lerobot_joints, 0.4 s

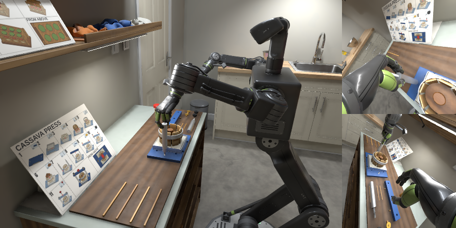R joints 117 96 -109 114 124 -56 -44, 392 -332 242, 17 22 -96, 56 78 27, 40, tips 15 19 124, 23 75 125, 7 75 125, -10 40 66, -21 40 59. L joints 111 17 -111 104 83 -100 137, 467 102 195, -2 1 -100, -56 -83 0, 16, tips 15 -29 124, 24 -58 125, 6 -63 125, -10 -43 56, -22 -42 51. Torso joints 432. Base. Camera 161 1078 699, 25 -88 -40, -96 -27 0
{"right_j1.pos": 117.3, "right_j2.pos": 95.9, "right_j3.pos": -108.8, "right_j4.pos": 114.1, "right_j5.pos": 124.2, "right_j6.pos": -56.4, "right_j7.pos": -43.7, "right_grip.pos": 42, "right_thumb_x.pos": 15.3, "right_thumb_y.pos": 19.3, "right_thumb_z.pos": 124.2, "right_index_x.pos": 23.1, "right_index_y.pos": 74.7, "right_index_z.pos": 125.3, "right_middle_x.pos": 6.6, "right_middle_y.pos": 74.6, "right_middle_z.pos": 125.4, "right_ring_x.pos": -9.8, "right_ring_y.pos": 40.1, "right_ring_z.pos": 65.9, "right_little_x.pos": -21.5, "right_little_y.pos": 39.5, "right_little_z.pos": 59.3, "left_j1.pos": 111.4, "left_j2.pos": 17.5, "left_j3.pos": -111.0, "left_j4.pos": 103.8, "left_j5.pos": 82.9, "left_j6.pos": -99.9, "left_j7.pos": 137.5, "left_grip.pos": 17, "left_thumb_x.pos": 15.0, "left_thumb_y.pos": -29.3, "left_thumb_z.pos": 124.2, "left_index_x.pos": 24.1, "left_index_y.pos": -57.7, "left_index_z.pos": 125.2, "left_middle_x.pos": 6.1, "left_middle_y.pos": -62.7, "left_middle_z.pos": 125.2, "left_ring_x.pos": -10.2, "left_ring_y.pos": -43.1, "left_ring_z.pos": 56.2, "left_little_x.pos": -21.8, "left_little_y.pos": -42.0, "left_little_z.pos": 51.1, "t1.pos": 431.8, "forward.pos": 0.0, "left.pos": 0.0, "turn_left.pos": 0.0}

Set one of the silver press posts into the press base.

{"right_j1.pos": 117.3, "right_j2.pos": 95.9, "right_j3.pos": -108.8, "right_j4.pos": 114.1, "right_j5.pos": 124.2, "right_j6.pos": -56.4, "right_j7.pos": -43.7, "right_grip.pos": 42, "right_thumb_x.pos": 15.4, "right_thumb_y.pos": 19.4, "right_thumb_z.pos": 124.3, "right_index_x.pos": 23.1, "right_index_y.pos": 75.2, "right_index_z.pos": 125.0, "right_middle_x.pos": 6.6, "right_middle_y.pos": 74.7, "right_middle_z.pos": 125.4, "right_ring_x.pos": -9.8, "right_ring_y.pos": 40.1, "right_ring_z.pos": 65.6, "right_little_x.pos": -21.2, "right_little_y.pos": 39.5, "right_little_z.pos": 58.7, "left_j1.pos": 110.8, "left_j2.pos": 17.5, "left_j3.pos": -111.3, "left_j4.pos": 103.9, "left_j5.pos": 82.3, "left_j6.pos": -99.6, "left_j7.pos": 137.8, "left_grip.pos": 1, "left_thumb_x.pos": 15.0, "left_thumb_y.pos": -42.3, "left_thumb_z.pos": 121.0, "left_index_x.pos": 23.0, "left_index_y.pos": -53.2, "left_index_z.pos": 123.8, "left_middle_x.pos": 5.7, "left_middle_y.pos": -54.4, "left_middle_z.pos": 122.0, "left_ring_x.pos": -10.6, "left_ring_y.pos": -42.7, "left_ring_z.pos": 55.6, "left_little_x.pos": -21.1, "left_little_y.pos": -41.2, "left_little_z.pos": 52.0, "t1.pos": 431.9, "forward.pos": 0.0, "left.pos": -0.1, "turn_left.pos": 0.0}
